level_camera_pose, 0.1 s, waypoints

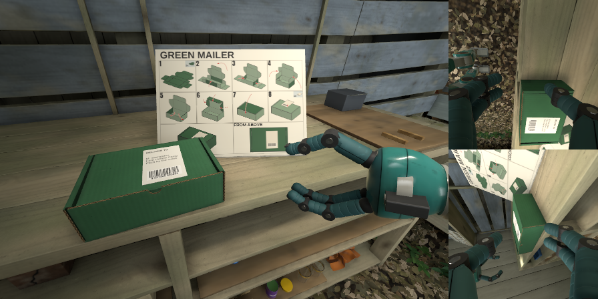R 115 174 229, -79 26 56, 22 96 -15, 60, tips 0 -39 145, 12 38 146, -12 38 147. L -286 97 145, -3 100 8, -36 -8 93, 60, tips 0 39 145, 12 -38 147, -12 -38 147. Base. Head -20 30. Camera 1059, 0 50 86, 100 0 0
R529543307421526556522596485060t500500500i500500500m500500500 L429524286497600508464492593060t500500500i500500500m500500500 B500500500 E500500

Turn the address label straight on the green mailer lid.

R529544307m500499500 L429524286497600508465492593060t500501500i500499500m500501500 E501500
